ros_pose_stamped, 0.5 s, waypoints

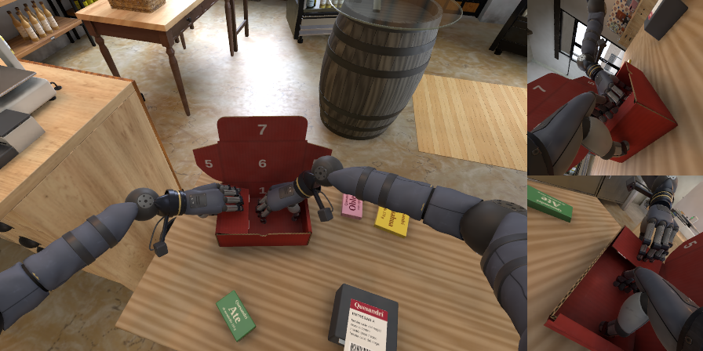R 484 -43 816, 1 1 -100, -5 100 1, 72, tips 16 2 124, 21 89 125, 4 89 125, -13 90 122, -27 91 108. L 485 98 863, 39 -36 -85, -1 92 -39, 55, tips 16 -10 124, 21 -82 125, 4 -77 125, -12 -77 122, -28 -90 109. Base. Head 0 52. Camera 121 1 1480, 62 0 -79, 0 -100 0
right_pose: {position: {x: 0.4843, y: -0.0433, z: 0.8165}, orientation: {x: -0.024, y: 1.000, z: 0.006, w: 0.006}}
right_gripper: {position: 0.0720}
right_thumb: {thumb_x: 0.0157, thumb_y: 0.0019, thumb_z: 0.1238}
right_index: {index_x: 0.0207, index_y: 0.0891, index_z: 0.1252}
right_middle: {middle_x: 0.0040, middle_y: 0.0887, middle_z: 0.1247}
right_ring: {ring_x: -0.0128, ring_y: 0.0895, ring_z: 0.1220}
right_little: {little_x: -0.0273, little_y: 0.0915, little_z: 0.1084}
left_pose: {position: {x: 0.4854, y: 0.0979, z: 0.8631}, orientation: {x: -0.045, y: 0.961, z: -0.194, w: 0.194}}
left_gripper: {position: 0.0546}
left_thumb: {thumb_x: 0.0156, thumb_y: -0.0102, thumb_z: 0.1241}
left_index: {index_x: 0.0211, index_y: -0.0820, index_z: 0.1253}
left_middle: {middle_x: 0.0041, middle_y: -0.0775, middle_z: 0.1250}
left_ring: {ring_x: -0.0123, ring_y: -0.0770, ring_z: 0.1219}
left_little: {little_x: -0.0276, little_y: -0.0902, little_z: 0.1089}
base: {forward: 0.0000, left: 0.0000, turn_left: 0.000}
head: {pan: -0.001, tilt: 0.909}

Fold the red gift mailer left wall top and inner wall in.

right_pose: {position: {x: 0.4829, y: -0.0461, z: 0.8025}, orientation: {x: -0.025, y: 1.000, z: 0.009, w: 0.001}}
right_gripper: {position: 0.0569}
right_thumb: {thumb_x: 0.0148, thumb_y: 0.0065, thumb_z: 0.1242}
right_index: {index_x: 0.0205, index_y: 0.0879, index_z: 0.1253}
right_middle: {middle_x: 0.0040, middle_y: 0.0894, middle_z: 0.1248}
right_ring: {ring_x: -0.0127, ring_y: 0.0893, ring_z: 0.1213}
right_little: {little_x: -0.0273, little_y: 0.0915, little_z: 0.1086}
left_pose: {position: {x: 0.4952, y: 0.1012, z: 0.8475}, orientation: {x: -0.028, y: 0.970, z: -0.087, w: 0.227}}
left_gripper: {position: 0.0391}
left_thumb: {thumb_x: 0.0149, thumb_y: -0.0190, thumb_z: 0.1242}
left_index: {index_x: 0.0212, index_y: -0.0732, index_z: 0.1254}
left_middle: {middle_x: 0.0041, middle_y: -0.0711, middle_z: 0.1249}
left_ring: {ring_x: -0.0122, ring_y: -0.0705, ring_z: 0.1219}
left_little: {little_x: -0.0275, little_y: -0.0904, little_z: 0.1090}
head: {pan: 0.002, tilt: 0.908}
